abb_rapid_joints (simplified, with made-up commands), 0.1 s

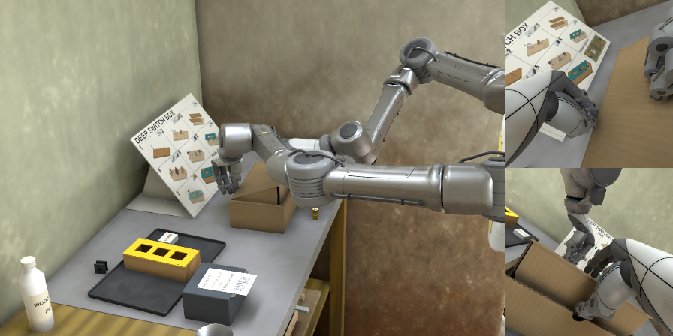R joints 84 56 -109 115 -2 -61 118, 705 -123 1009, 50 7 -86, 86 13 50, 54, tips 13 15 134, 25 84 136, 7 84 135, -12 82 131. L joints 82 17 -72 52 79 -48 16, 829 -63 971, -5 -7 -100, -79 61 0, 0, tips 18 -47 131, 26 -54 135, 7 -52 134, -11 -55 131. Torso joints 748. Base. Camera 34 1345 1803, 42 -80 -43, -90 -44 -4
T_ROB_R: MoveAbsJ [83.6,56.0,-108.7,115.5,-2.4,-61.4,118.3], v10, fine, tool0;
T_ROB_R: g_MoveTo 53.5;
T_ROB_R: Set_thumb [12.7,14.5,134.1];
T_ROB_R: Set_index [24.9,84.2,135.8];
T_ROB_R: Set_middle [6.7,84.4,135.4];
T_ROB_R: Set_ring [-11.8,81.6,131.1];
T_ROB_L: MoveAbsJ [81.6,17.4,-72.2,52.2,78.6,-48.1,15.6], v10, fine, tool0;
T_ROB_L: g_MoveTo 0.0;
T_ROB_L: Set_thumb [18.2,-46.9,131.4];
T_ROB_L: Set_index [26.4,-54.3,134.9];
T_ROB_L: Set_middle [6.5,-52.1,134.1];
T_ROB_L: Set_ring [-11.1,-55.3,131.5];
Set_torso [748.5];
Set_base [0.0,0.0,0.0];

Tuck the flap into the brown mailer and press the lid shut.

T_ROB_R: MoveAbsJ [83.8,56.3,-108.8,115.5,-1.6,-60.6,117.9], v20, fine, tool0;
T_ROB_R: g_MoveTo 38.3;
T_ROB_R: Set_thumb [12.6,19.0,134.1];
T_ROB_R: Set_index [24.8,81.3,135.7];
T_ROB_R: Set_middle [6.7,82.9,135.2];
T_ROB_R: Set_ring [-11.8,81.0,131.0];
T_ROB_L: MoveAbsJ [81.6,17.7,-72.1,52.5,78.6,-48.2,15.7], v20, fine, tool0;
T_ROB_L: Set_thumb [20.7,-60.5,124.9];
T_ROB_L: Set_index [23.2,-45.1,130.9];
T_ROB_L: Set_middle [5.9,-49.1,132.0];
T_ROB_L: Set_ring [-11.1,-55.6,131.4];
